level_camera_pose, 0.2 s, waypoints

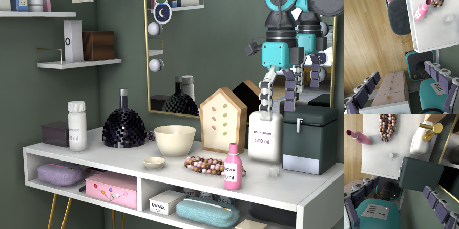R 388 198 1418, 0 100 0, 57 0 82, 116. L 232 207 1070, 0 100 0, 57 0 82, 116. Camera 447, 0 19 98, 100 1 0
R597550604500600500557500582116 L558552518500600500557500582116

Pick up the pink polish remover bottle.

R597556604500600500557500582116 L558558518500600500557500582116
